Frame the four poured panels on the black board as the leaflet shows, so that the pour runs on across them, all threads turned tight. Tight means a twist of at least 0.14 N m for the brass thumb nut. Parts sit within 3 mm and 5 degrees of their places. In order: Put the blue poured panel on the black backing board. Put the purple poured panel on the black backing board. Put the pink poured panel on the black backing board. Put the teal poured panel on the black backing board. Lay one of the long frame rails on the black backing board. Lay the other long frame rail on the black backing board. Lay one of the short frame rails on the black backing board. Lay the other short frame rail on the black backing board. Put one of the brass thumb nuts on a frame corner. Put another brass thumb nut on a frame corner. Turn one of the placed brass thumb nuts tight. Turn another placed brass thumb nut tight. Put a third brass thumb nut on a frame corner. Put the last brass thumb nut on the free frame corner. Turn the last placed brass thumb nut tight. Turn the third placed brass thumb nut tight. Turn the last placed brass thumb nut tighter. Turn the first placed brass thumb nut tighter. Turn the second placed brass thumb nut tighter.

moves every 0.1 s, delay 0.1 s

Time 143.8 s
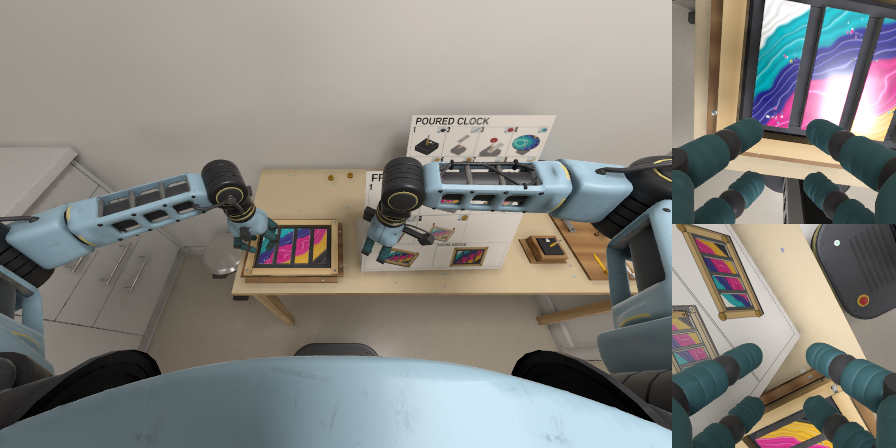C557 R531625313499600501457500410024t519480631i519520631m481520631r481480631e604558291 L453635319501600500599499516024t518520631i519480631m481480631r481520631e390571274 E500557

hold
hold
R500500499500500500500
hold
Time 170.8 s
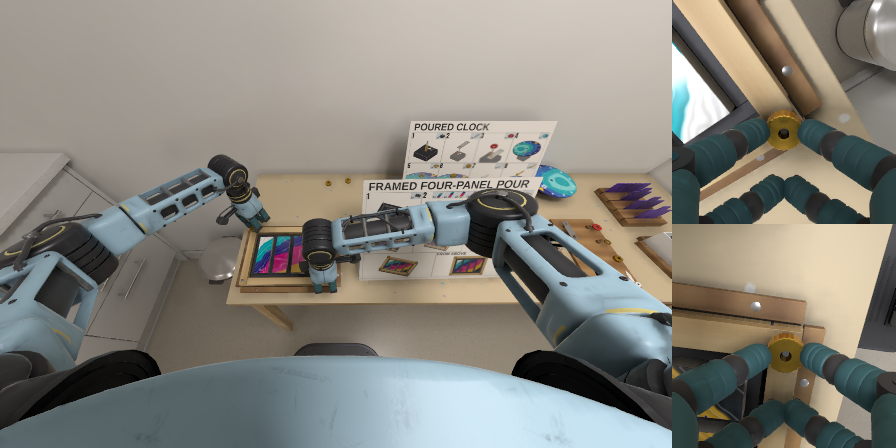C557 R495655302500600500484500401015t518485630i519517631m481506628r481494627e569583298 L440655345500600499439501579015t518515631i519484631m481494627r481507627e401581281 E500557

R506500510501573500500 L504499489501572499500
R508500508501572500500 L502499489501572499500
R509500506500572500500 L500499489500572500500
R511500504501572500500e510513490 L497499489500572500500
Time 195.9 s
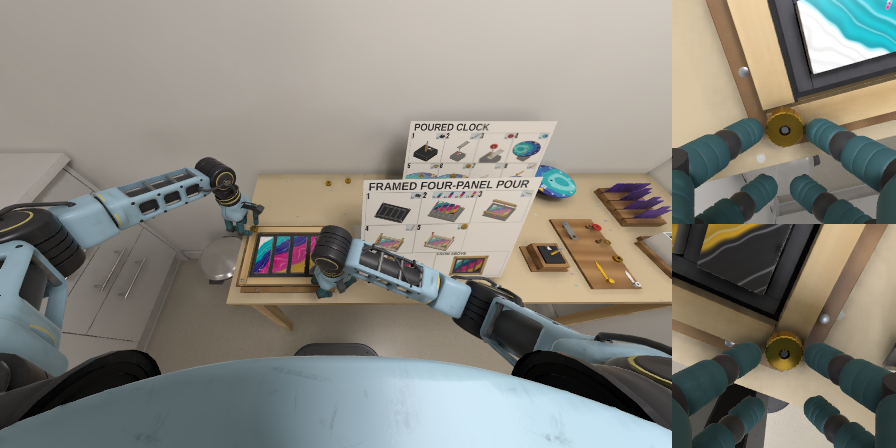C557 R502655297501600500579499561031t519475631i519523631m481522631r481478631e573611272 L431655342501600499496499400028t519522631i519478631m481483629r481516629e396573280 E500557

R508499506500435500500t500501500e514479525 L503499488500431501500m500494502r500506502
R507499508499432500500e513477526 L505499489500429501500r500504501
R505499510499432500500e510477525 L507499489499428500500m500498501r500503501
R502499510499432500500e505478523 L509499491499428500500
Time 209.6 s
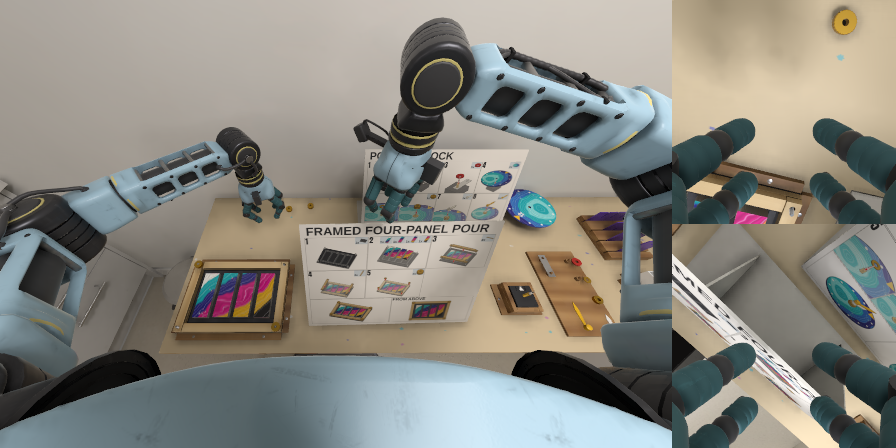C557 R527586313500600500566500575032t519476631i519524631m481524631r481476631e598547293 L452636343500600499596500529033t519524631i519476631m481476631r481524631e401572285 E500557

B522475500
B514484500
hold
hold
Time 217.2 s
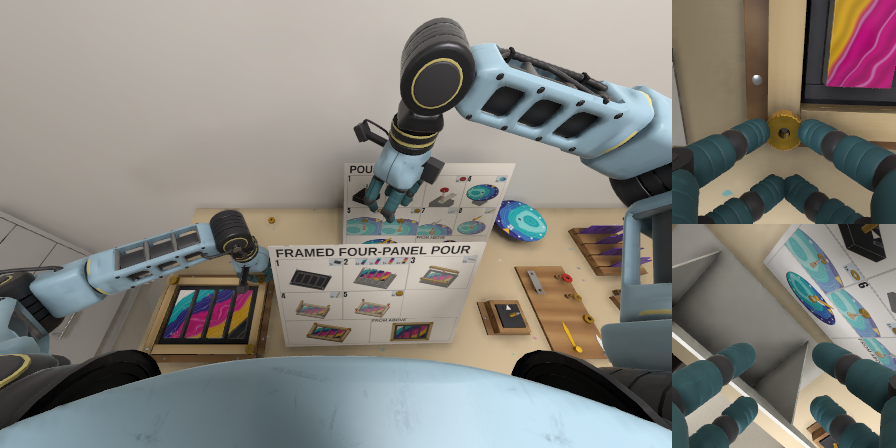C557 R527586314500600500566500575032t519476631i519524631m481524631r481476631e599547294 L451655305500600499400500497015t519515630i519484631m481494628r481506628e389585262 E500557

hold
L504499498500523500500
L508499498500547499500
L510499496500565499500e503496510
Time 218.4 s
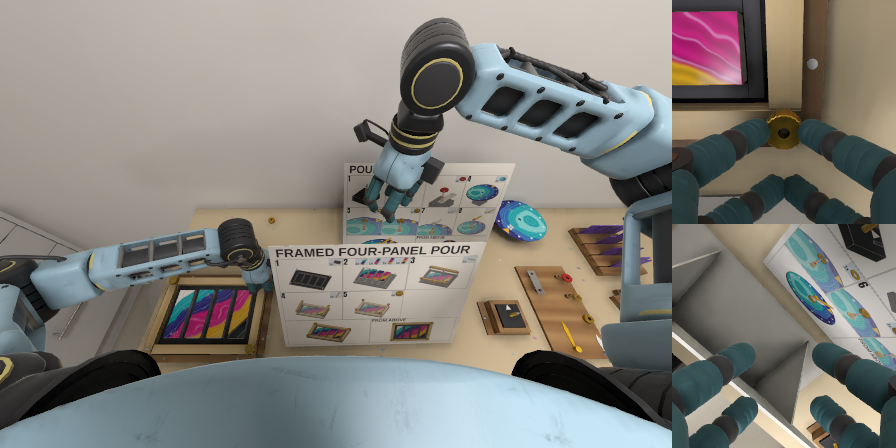C557 R527586314500600500566500575032t519476631i519524631m481524631r481476631e599547294 L455655299501600499522501598015t519515630i519484631m481494628r481506628e389580266 E500557

L494499491500571500500
L492499492500571499500e494487499
L491499494500571499500i501517493e493486499
L490500496500571499500e494487498
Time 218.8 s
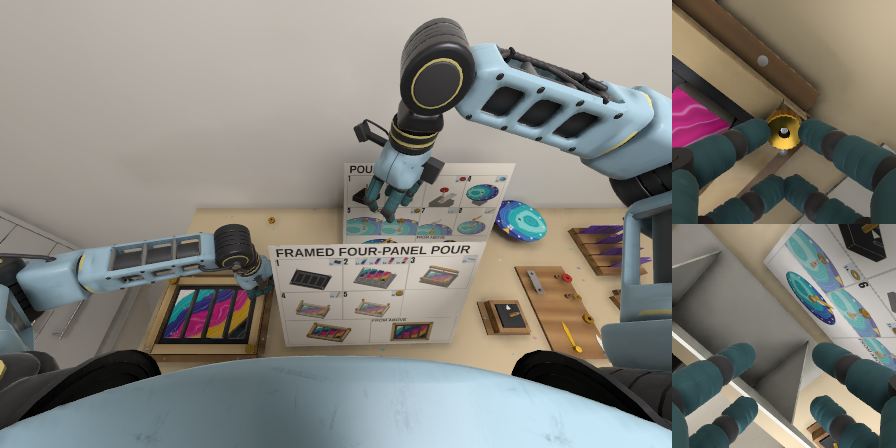C557 R527586314500600500566500575032t519476631i519524631m481524631r481476631e599547294 L453655296500600499588500548015t519516631i519484631m481494628r481506628e387576266 E500557

L490500499501571499500e495488498
L490499501501571499500i501517493
L491499503500571499500i501517493
L492499505500571500500i501517493
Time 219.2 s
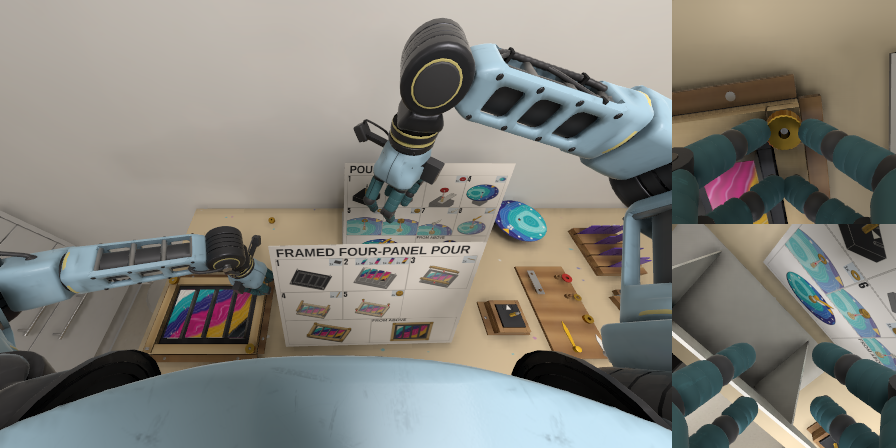C557 R527586314500600500566500575032t519476631i519524631m481524631r481476631e600547294 L449655296501600499594499465015t519516631i519484631m481494628r481506628e385572265 E500557

L494500507500571500500i501517493
L496500508501571500500i501517493
L498499509501571499500i501517493
L500499509500571499500i501517493
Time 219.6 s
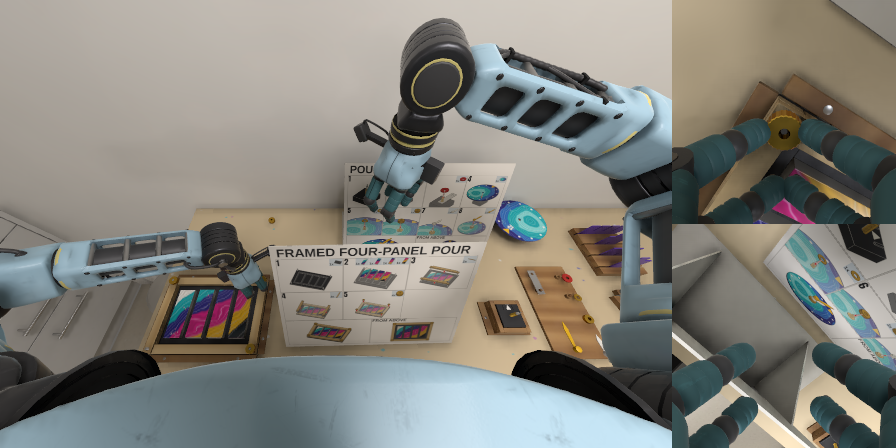C557 R527586314500600500566500575032t519476631i519524631m481524631r481476631e600547294 L447655299500600499535499406015t519516631i519484631m481494628r481506628e385570266 E500557

L502499510500571500500i501517493e503493511
L504500509500571500500i502517493
L505500508501568500500i502517493
L504499505500548500500i502517493
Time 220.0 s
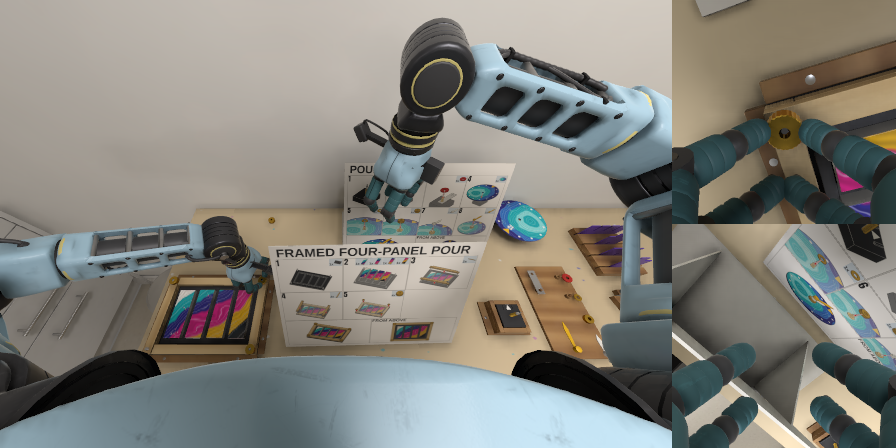C557 R527586314500600500566500575032t519476631i519524631m481524631r481476631e599547294 L447655303500600499443500418015t519516631i519485631m481494628r481506628e386569269 E500557

L503499502i502517493
Li502517493
Li502517493
Li502517493
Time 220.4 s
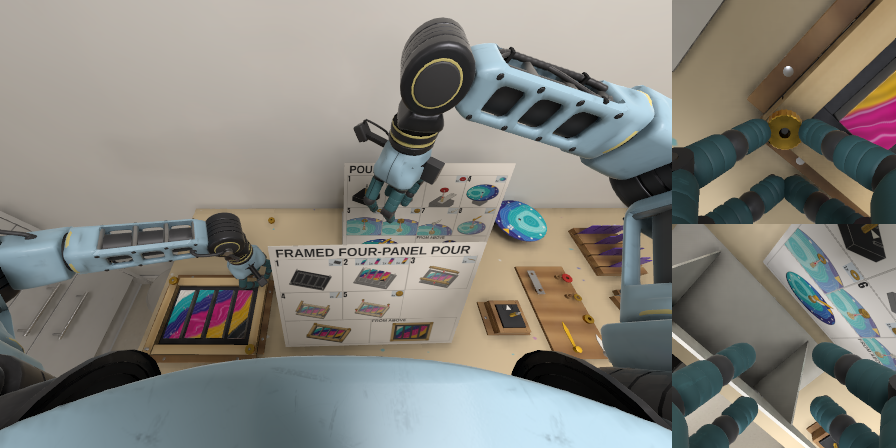C557 R527586313500600500566500575032t519476631i519524631m481524631r481476631e599547294 L448655303500600499427499432015t519516631i519485631m481494628r481506628e387568270 E500557

Lt500493498i501513495m500505498r500495498
Lt500497499i500504498m500502499r500498499
L500500499500501500500t500501500i500499500m500499500r500501500
Lt500503500i500497500m500497500r500503500
L500498499500500500500t500505500i500495500m500495500r500505500
L500488499t500508500i500492500m500487502r500512502
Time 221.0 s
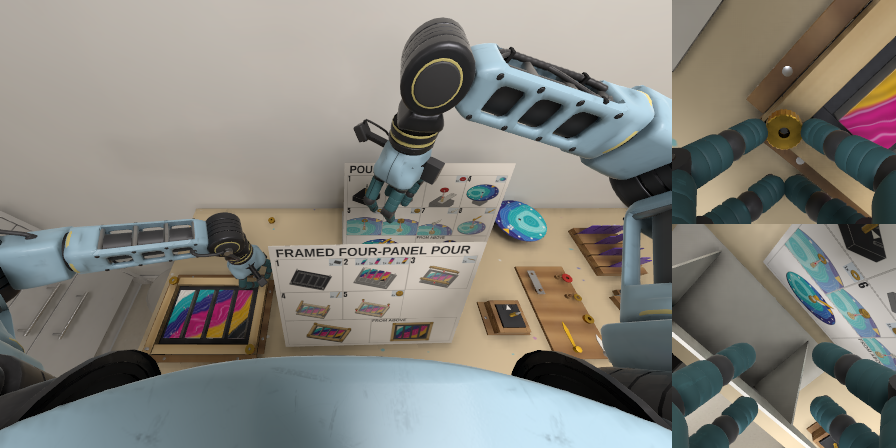C557 R527586314500600500566500575032t519476631i519524631m481524631r481476631e599547294 L448655303500600499427499432020t519518631i519482631m481492628r481509628e387568270 E500557

L500477503501496500500t500505500i500494500m500487502r500513502
L498475522500482500500i500497500m500489502r500510502
L496480543500466500500r500506501
L495490562500452500500m500496501r500504501
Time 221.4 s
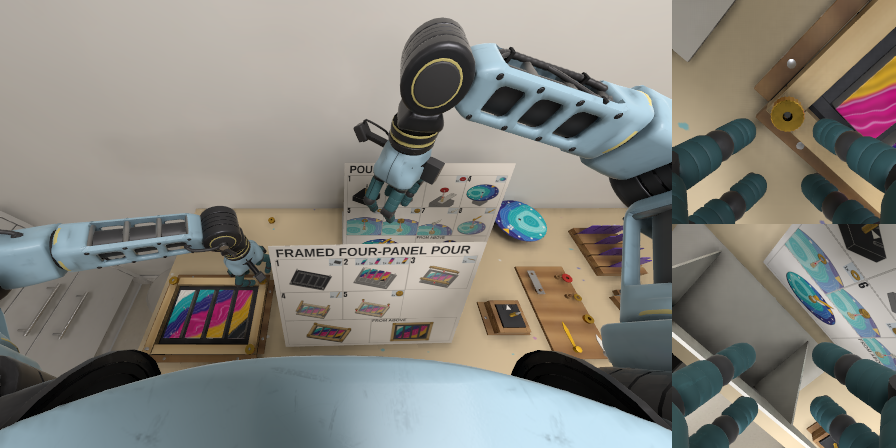C557 R527586314500600500566500575032t519476631i519524631m481524631r481476631e599547295 L447649308500600499435500424032t519524631i519476631m481479630r481521630e387566272 E500557

L494498572500444500500
L494503575500441501500
L494504573501442501500e533507534
L495504564501449501500
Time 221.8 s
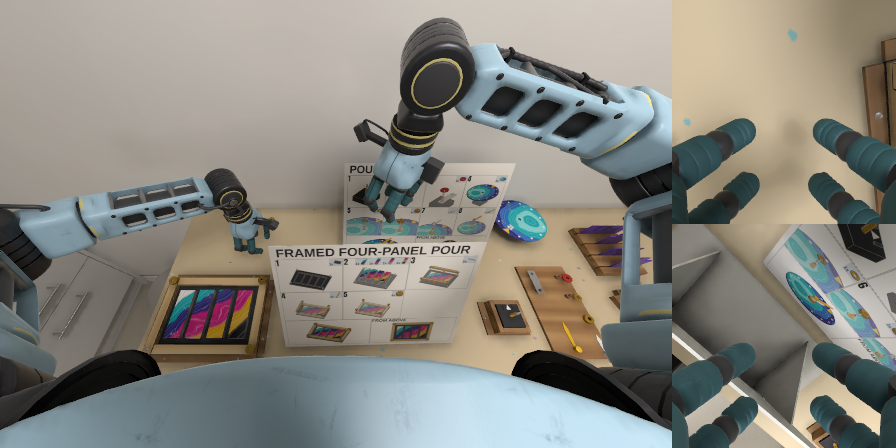C557 R527586313500600500566500575032t519476631i519524631m481524631r481476631e599547294 L444648335501600498504498400032t519524631i519476631m481477631r481524631e396569282 E500557

L495503553502457501500
L496502539502468501500
L497502526502478501500
L499501514502488500500
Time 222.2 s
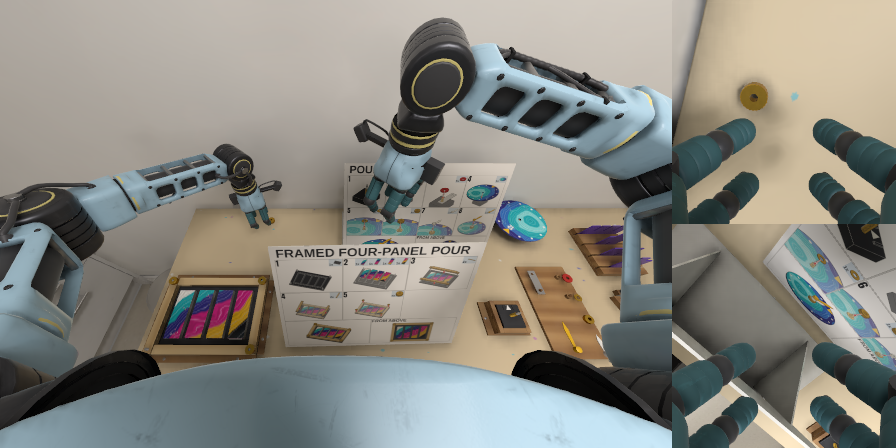C557 R527586313500600500566500575032t519476631i519524631m481524631r481476631e599547294 L443649351501600498546498411032t519524631i519476631m481477631r481524631e405570289 E500557

hold
L500500501501499500500
hold
hold
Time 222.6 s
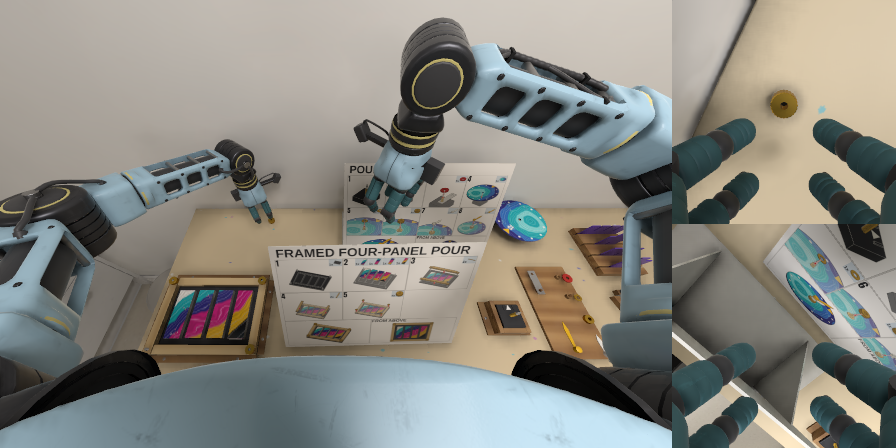C557 R527586313500600500566500575032t519476631i519524631m481524631r481476631e599547294 L443650353501600499550499413032t519524631i519476631m481477631r481524631e406571290 E500557

L501510498
L501520497
L500527497
L499527498
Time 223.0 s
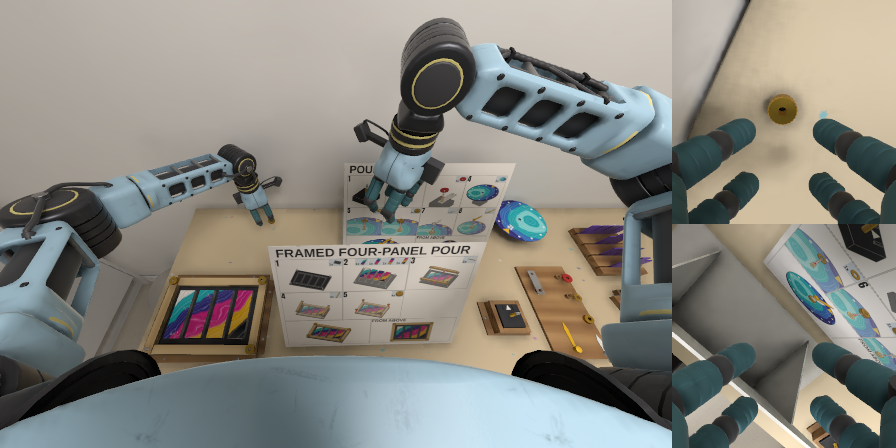C557 R527586313500600500566500575032t519476631i519524631m481524631r481476631e599547294 L443655352501600499550499413032t519524631i519476631m481477631r481524631e407573290 E500557

L500523498
L500516499
L500509499
L500503499
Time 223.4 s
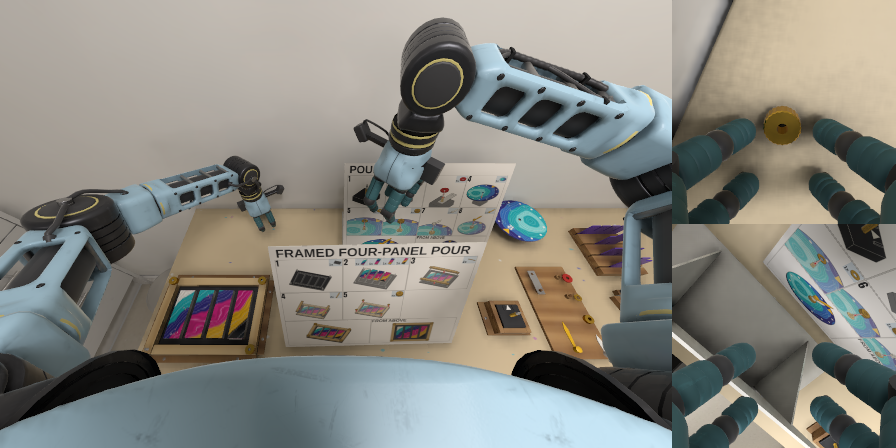C557 R527586313500600500566500575032t519476631i519524631m481524631r481476631e599547294 L442662352501600499550499413032t519524631i519476631m481477631r481524631e409576290 E500557

hold
hold
R501500500500492500500 Lt500488500i500511500m500511500r500489500
R502500500500482500500
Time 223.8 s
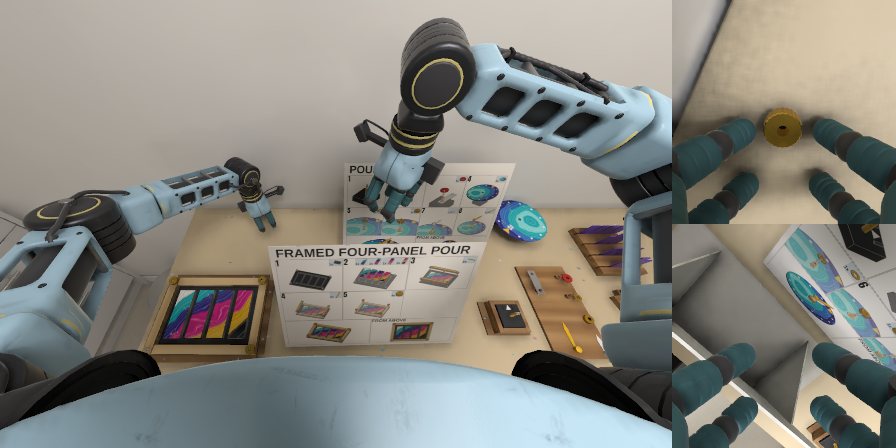C557 R527586313500600500564500577032t519476631i519524631m481524631r481476631e599547294 L442662352501600499550499413028t519521631i519478631m481478631r481522631e409576290 E500557

R503499501500467500500 Lt500489500i500511500m500511500r500489500
R504499502500455500500 Lt500498499i500504499m500503499r500497499
R504500503500447500500 Lt500495497i500510496m500506497r500494497
R504500504500444500500 L500499499t500491495i500516492m500510494r500489494
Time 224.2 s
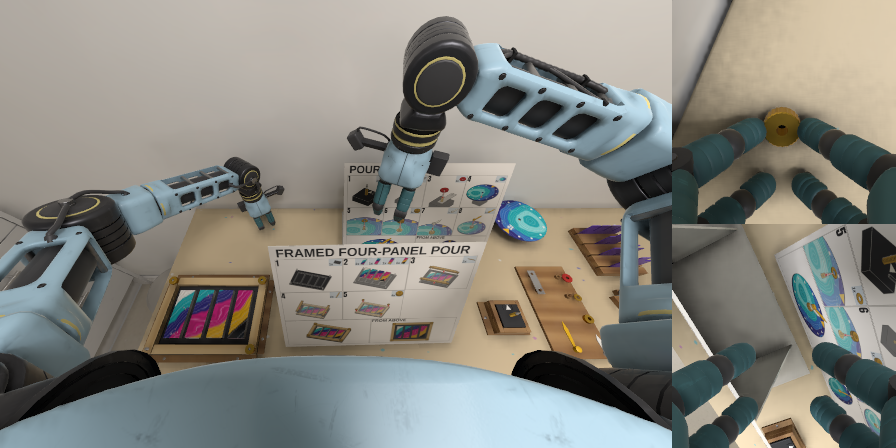C557 R528586314500600500522500598032t519476631i519524631m481524631r481476631e600549294 L442662352501600499550499413017t519515631i519482631m481488630r481512630e409576290 E500557

R504500503500443500500e501499499 L501490499i500516493m500510495
R505499503500442500500e503491497 L502478498500498500500t500489496i500517493m500508496r500491496
R505499502500442501500e505493496 L507466494500489500500i500516494m500506498r500494498
R505499503500442501500e502497498 L515461488500477500500
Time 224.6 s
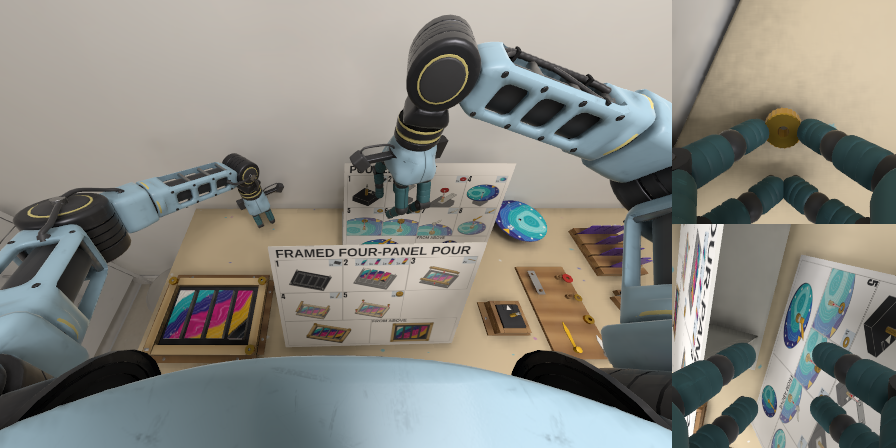C557 R530586316500600500454500589032t519476631i519524631m481524631r481476631e601548293 L443656352501600499553499415015t519515630i519484630m481494627r481506627e407574290 E500557

R505500503500442500500 L525466482499464501500
R505500503500441500500 L532474477499453501500
R505500503500441500500 L536480474499446500500
R504499503500442500500 L538482473500444500500
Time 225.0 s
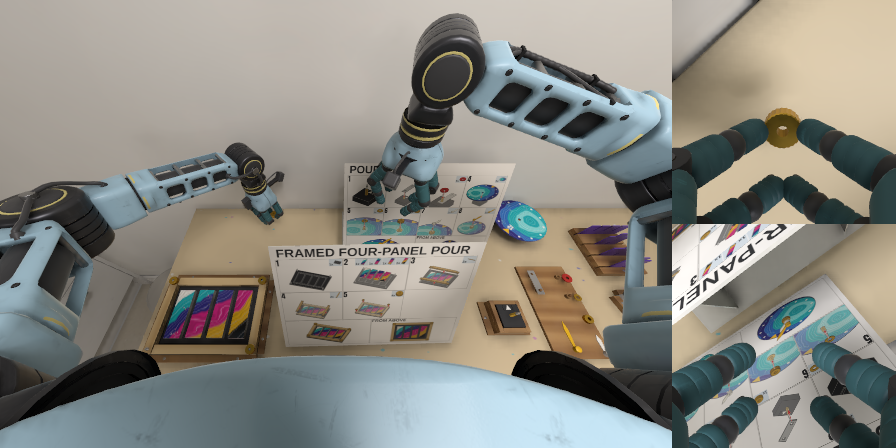C557 R532586317500600499407500537032t519476631i519524631m481524631r481476631e602549293 L453646345500600500587500451015t519515630i519483631m481494627r481506628e405571289 E500557

R504499503500442500500 L538483472499444500500
R504500503500442500500e501499499 L537483473499444500500
R505500503500442500500e503491497 L537483474499445500500
R505500503501442500500e503492497 L535484475499448500500
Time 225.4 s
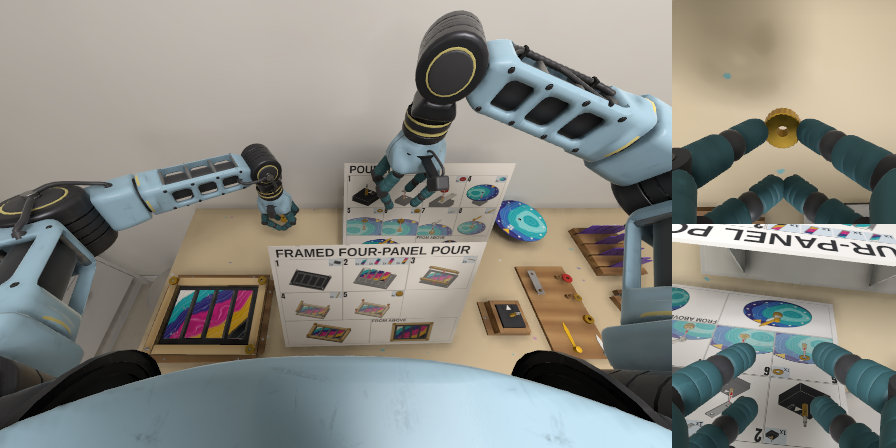C557 R533586319500600499408500461032t519476631i519524631m481524631r481476631e602549292 L468639335500600500597500524015t519515630i519483631m481494627r481506628e406571290 E500557

R505499503501442500500e503499498 L531486477499454500500
R504500503500442500500e500502500 L525488481499462500500
R504499503500442500500 L518491486500472500500
R504499504500441500500 L512494491500481500500
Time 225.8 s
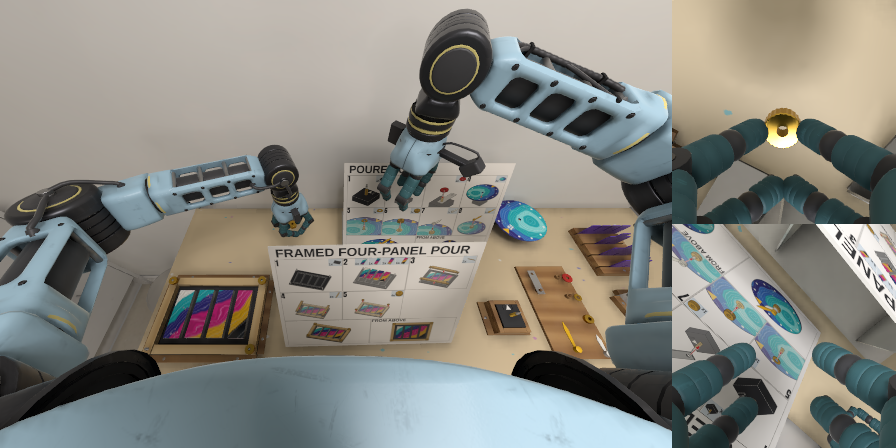C557 R534586321500600499448499415032t519476631i519524631m481524631r481476631e603548292 L475636330500600499579500561015t519515630i519483631m481494627r481506628e409572292 E500557

R504499503500441500500 L507497494500490500500
R504500503500442500500 L503498497
R504500503500443500500e502502499
R504500503501445500500
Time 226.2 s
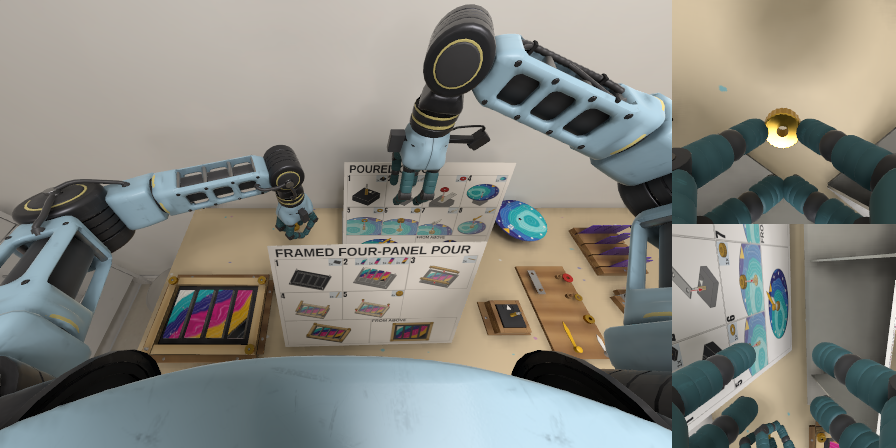C557 R536586322500600499515499401032t519476631i519524631m481524631r481476631e603550292 L477635328500600499573500568015t519515630i519483631m481494627r481506628e410572292 E500557

R503499502501451500500
R503499501500459500500
R502499501500471500500
R501500501500480500500
